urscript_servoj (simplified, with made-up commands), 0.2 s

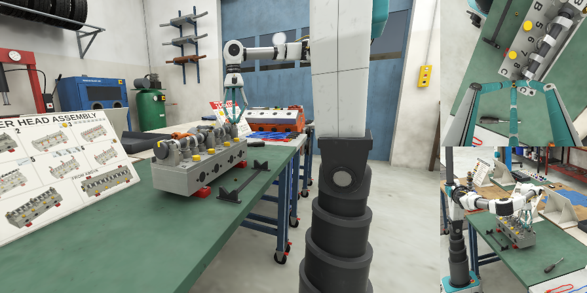R joints 117 70 -111 108 -82 89 -145, 452 -320 972, -1 1 -100, 100 2 -1, 8, tips 0 -10 199, 9 5 199, -9 5 199. Torso joints 327. Base. Camera -12 522 1083, 53 -82 -23, -84 -54 -4
servoj([2.0403, 1.2286, -1.9406, 1.8899, -1.4309, 1.5543, -2.5312])
rq_move(244)
set_thumb([0.000, -0.010, 0.199])
set_index([0.009, 0.005, 0.199])
set_middle([-0.009, 0.005, 0.199])
set_torso([0.327])
set_base([0.000, 0.000, 0.0000])

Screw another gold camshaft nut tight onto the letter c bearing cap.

servoj([2.0349, 1.2294, -1.9370, 1.8905, -1.4330, 1.5545, -2.6009])
rq_move(243)
set_thumb([0.000, -0.011, 0.199])
set_middle([-0.009, 0.006, 0.199])
set_base([0.000, 0.000, 0.0001])
